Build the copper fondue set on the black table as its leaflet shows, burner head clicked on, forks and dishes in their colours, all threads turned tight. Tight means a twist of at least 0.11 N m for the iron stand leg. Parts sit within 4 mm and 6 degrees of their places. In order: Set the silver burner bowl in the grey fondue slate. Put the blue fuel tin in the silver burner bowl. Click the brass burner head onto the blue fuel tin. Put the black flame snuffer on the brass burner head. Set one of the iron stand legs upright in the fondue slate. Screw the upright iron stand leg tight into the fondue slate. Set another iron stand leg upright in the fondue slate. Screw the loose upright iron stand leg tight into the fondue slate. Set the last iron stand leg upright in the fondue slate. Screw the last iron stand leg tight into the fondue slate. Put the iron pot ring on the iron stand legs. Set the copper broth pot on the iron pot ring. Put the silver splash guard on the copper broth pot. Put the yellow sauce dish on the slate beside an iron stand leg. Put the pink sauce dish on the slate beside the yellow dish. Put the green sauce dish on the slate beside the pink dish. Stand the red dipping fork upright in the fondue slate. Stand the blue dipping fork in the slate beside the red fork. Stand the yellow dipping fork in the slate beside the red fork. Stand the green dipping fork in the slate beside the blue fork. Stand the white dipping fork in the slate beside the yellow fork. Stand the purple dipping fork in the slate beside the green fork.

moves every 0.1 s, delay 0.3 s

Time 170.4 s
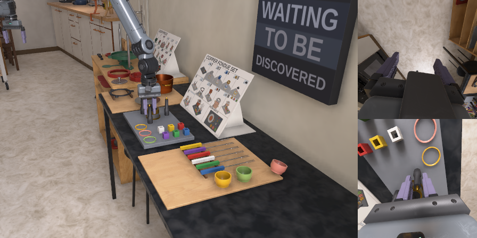C524 R470641580500600500403500475029e433503597 L254596742500600500600500503094e245542655

R482486546500491501500
R478501554500491501500
R477507558501490500500
R477507558500490500500
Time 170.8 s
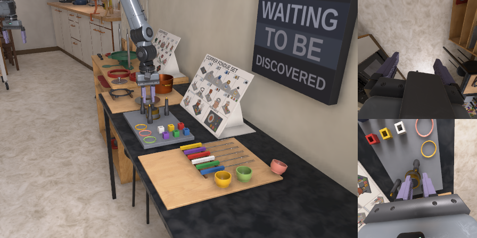C524 R467628589501600499405500468029e441486599 L254596742500600500600500503094e245542655

R478506558500490500500
R478506559500490500500
R477506558500490501500
R477507559500491501500
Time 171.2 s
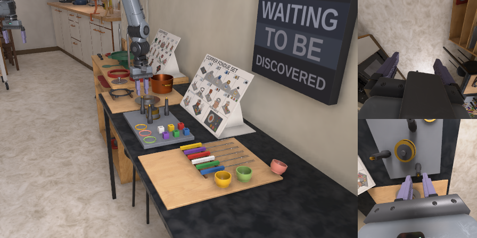C524 R457630614501600500411500454029e441488601 L254596742500600500600500503094e245542655

R478507558500491500500
R478506559500490500500
R478506558500490500500
R478506558500490500500
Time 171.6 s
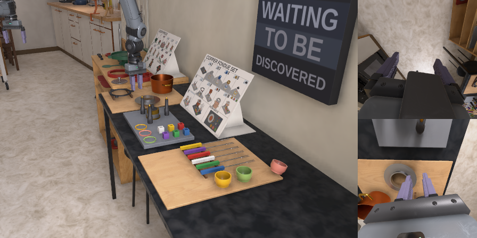C524 R447633641500600500419500441029e439500604 L254596742500600500600500503094e245542655

R478507558500490500500
R478507558500491500500
R479509553500492500500
R483512544500493500500
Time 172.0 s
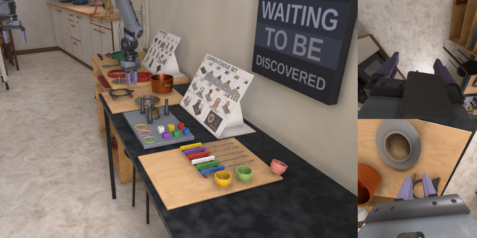C524 R437636666500600500429500429029e436515614 L254596742500600500600500503094e245542655

R490519525500495500500
R497522508
R500514499
hold
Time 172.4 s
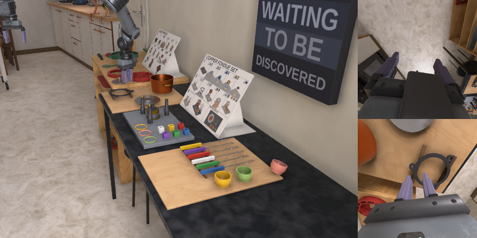C524 R429640688500600500438500421029e431527627 L254596742500600500600500503094e245542655

hold
hold
hold
hold
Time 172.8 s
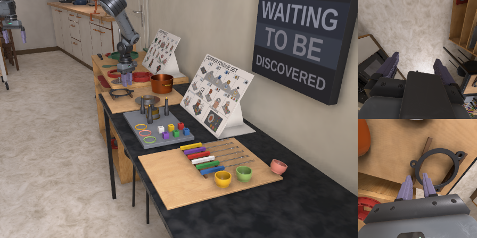C524 R429645688500600500439500421029e429529629 L254596742500600500600500503094e245542655

R500502500
R499509501
R499516501
R499517501
R500514500500500500472
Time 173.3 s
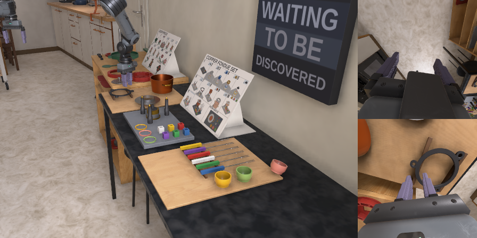C524 R429646688500600500439500421029e429530629 L254596742500600500600500503094e245542655

R500508500
R500503500
hold
hold
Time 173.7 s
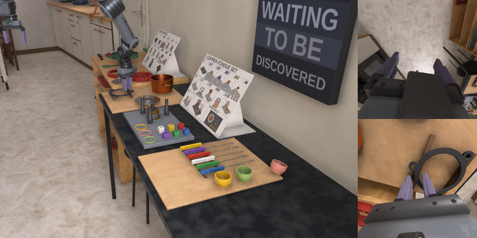C524 R428653689500600500439500421029e426533632 L254596742500600500600500503094e245542655

hold
R500498500
R500486500
R503473496e514483487
R515470477
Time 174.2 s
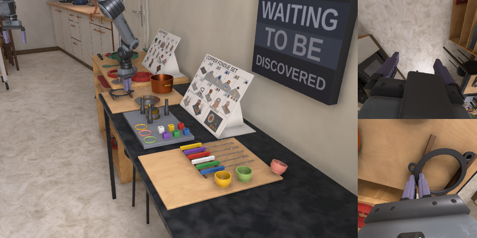C524 R428653689500600500439500421012e426533632 L254596742500600500600500503094e245542655

R527476459
R533481448
R534484447
R535485448
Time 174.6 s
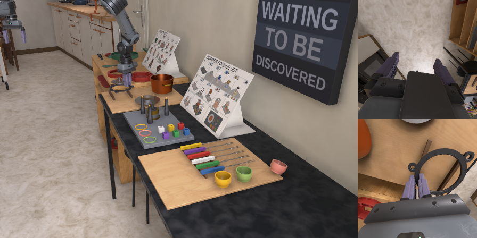C524 R433643682500600500439501421012e433522622 L254596743500600500600500503094e246542655

R535485447
R535485446
R535485446
R535485447
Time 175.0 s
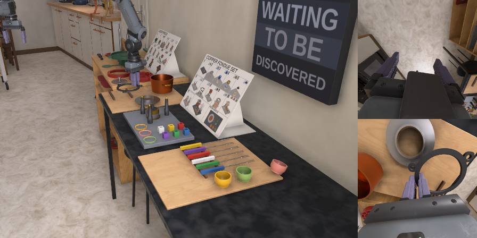C524 R448636659500600500439500421012e439507610 L254596742500600500600500503094e246542655

R534485447499500500500
R534485447
R535485447
R533487449
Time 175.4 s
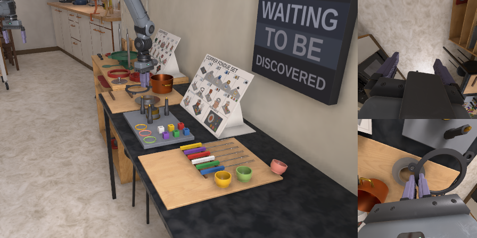C524 R463629635500600500439500421012e442493604 L254596742500600500600500503094e246542655

R529493455
R518507472
R507519490
R500516499
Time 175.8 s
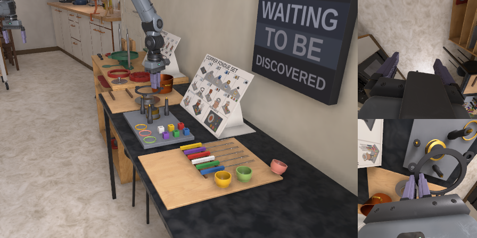C524 R478624612500600500439500421012e442487603 L254596742500600500600500503094e246542655

hold
hold
hold
hold
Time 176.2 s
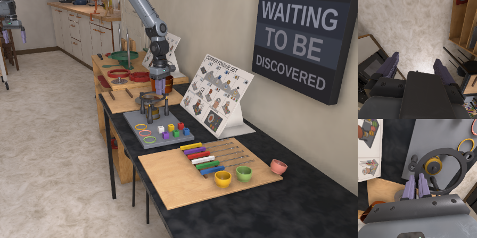C524 R481629608500600500439500421012e441495603 L253596743500600500600500503094e245542655

R500505500
R500510499
R499511499499501501500
R500509500
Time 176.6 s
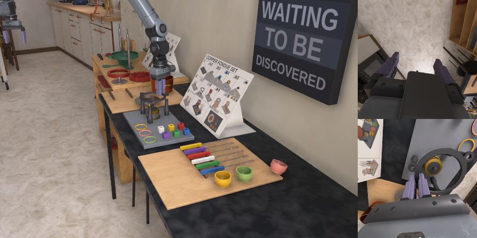C524 R481629608500600500439500421012e440496603 L254596742500600500600500503094e245542655

R500505501
R500501500
R500500499500500500500
hold
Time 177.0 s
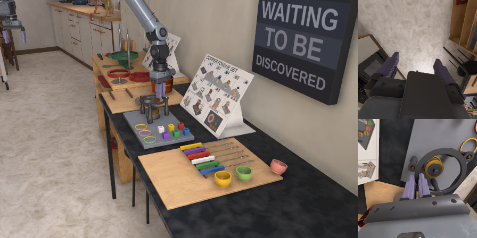C524 R481634607499600499438499421012e439501604 L254596742500600500600500503094e245542655

hold
R500501500500500500511
hold
hold
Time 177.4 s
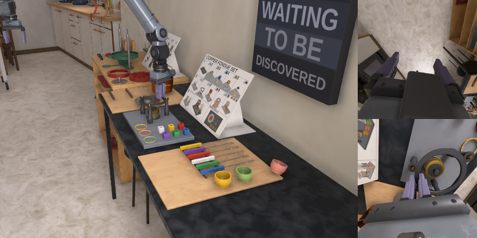C524 R481634607500600500438499421012e439501604 L254596742500600500600500503094e245542655

hold
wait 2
R499493502500497500500
R499481505500491500500
R498478516500482500500
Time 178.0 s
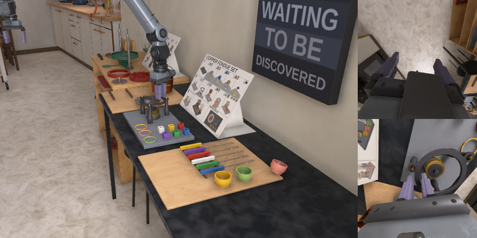C524 R481634607500600500438499421023e439501604 L254596742500600500600500503094e245542655

R493486534500473500500
R489495547500467500503
R489497550500465500500
R490496549500465500500
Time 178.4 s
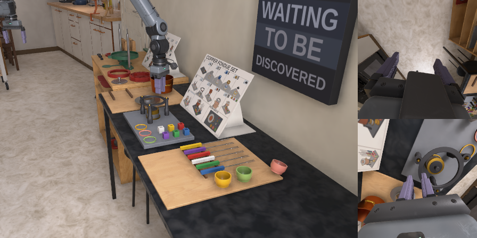C524 R479627615500600499461499408023e442492604 L254596742500600500600500503094e245542655

R490496549500464500500
R489498549501464501500
R488498549501465501500
R489497549500465500500
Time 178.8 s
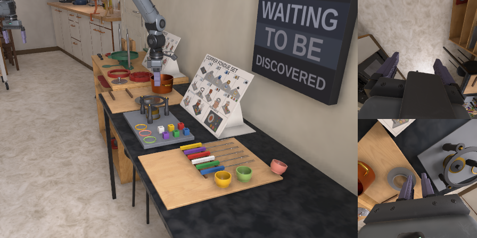C524 R475625637501600499515499401026e443494608 L254596742500600500600500503094e245542655

R490497549500465500500
R489497550500465500500
R489497549500465500500
R489497549500465500500
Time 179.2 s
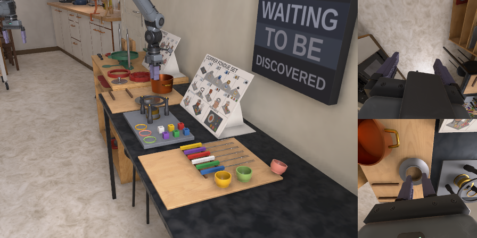C524 R470624659500600500564500423026e444500615 L254596742500600500600500503094e245542655

R489496549500465500500
R489498547500465500500
R490501545500467500500
R493508534500475500500
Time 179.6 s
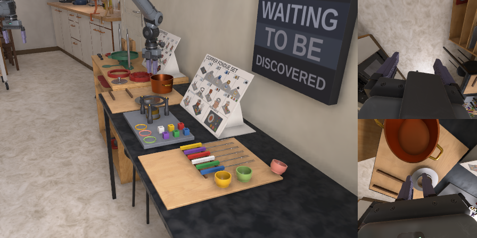C524 R465622681500600500594500467026e444507626 L254596742500600500600500503094e245542655

R497519518500488500500
R499520504500496500500
R499510500
hold
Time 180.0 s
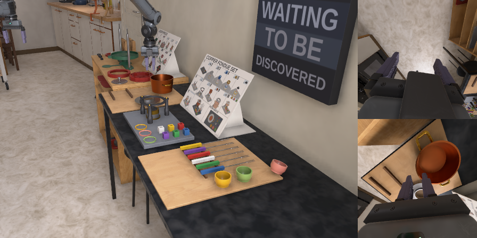C524 R462626696500600500600500503026e442513639 L254596743500600500600500503094e245542655

hold
R500500499
hold
hold
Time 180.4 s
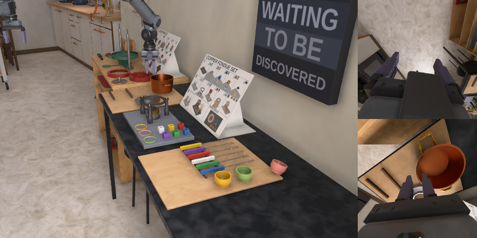C524 R462629696500600500600500504026e442514640 L254596742500600500600500503094e245542655

hold
R501510500500500496500
R501520499500500493500
R499522499500500494500
R500519500
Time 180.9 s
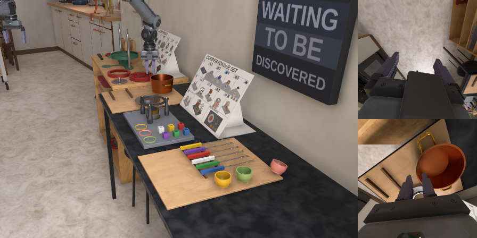C524 R462631696503600500600497504026e441515640 L254596742500600500600500503094e245542655

R502517500
R501515500500500499474
R499509500
hold
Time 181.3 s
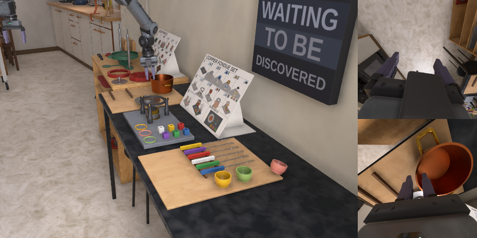C524 R462640695508600500600492504026e438520643 L254596742500600500600500503094e245542655

hold
hold
hold
R500499499
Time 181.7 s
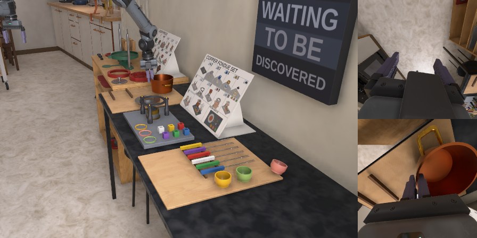C524 R462642695509600500600491504006e437521644 L254596742500600500600500503094e245542655

R500487495
R499475487
R501471468
R498474447
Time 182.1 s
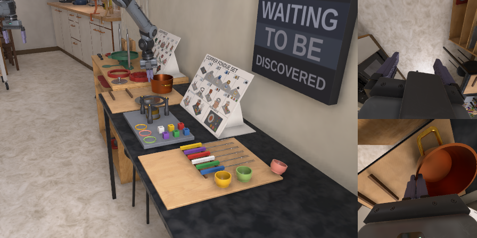C524 R461640694507600500600493505006e438520643 L253596743500600500600500503094e245542655

R495477435
R495478435
R496478437
R495479436
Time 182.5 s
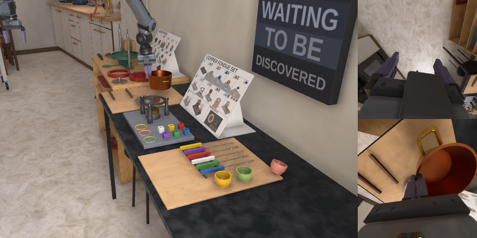C524 R460629674508600500600492504006e444506623 L253596742500600500600500503094e246542655

R495479435
R495479435
R496478436
R496479436
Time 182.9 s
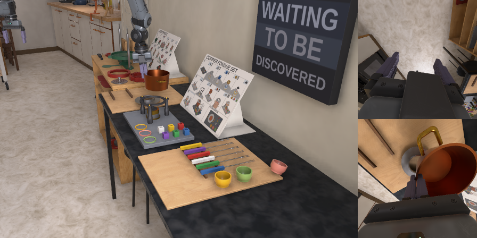C524 R457620646508600500600492505006e445486607 L253596742500600500600500503094e246542655

R498480435
R500483436
R504489440
R506497449
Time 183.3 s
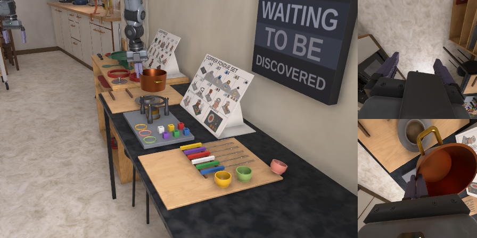C524 R455612617507600501600493505006e444468602 L254596742500600500600500503094e246542655

R504510470
R502520489
R500516500500500498500
hold
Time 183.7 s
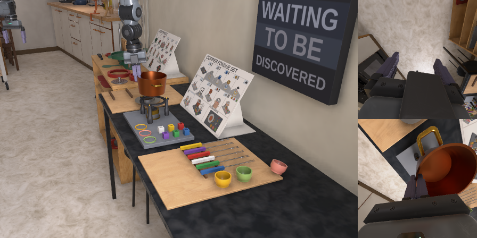C524 R457611596507600500600493504006e444466602 L254596742500600500600500503094e245542655

hold
hold
hold
R501501500500499498500
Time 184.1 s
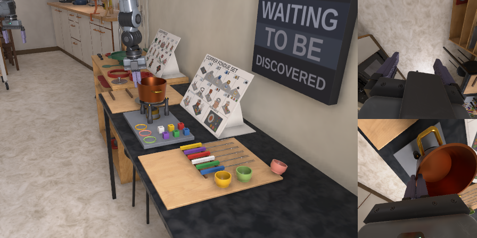C524 R457616596508600500600492504006e444471601 L254596742500600500600500503094e245542655

R502504500500498497500
R501506499
R501506499
R501503499
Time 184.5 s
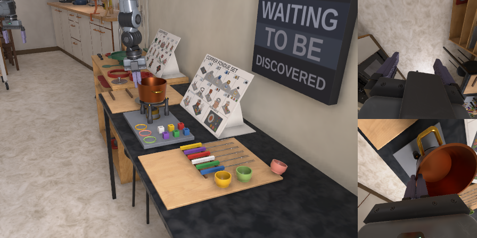C524 R457617596509600500599491506006e444472601 L254596742500600500600500503094e245542655

R501500500501500498500
hold
hold
R501499501500500499500
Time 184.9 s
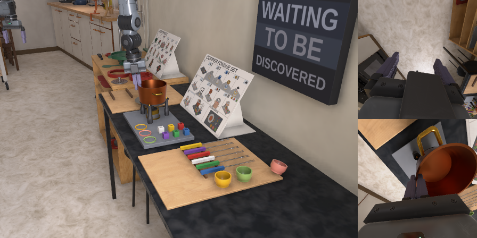C524 R457619596510600501599490506006e443474601 L254596742500600500600500503094e245542655

hold
hold
hold
R501501500500500500512
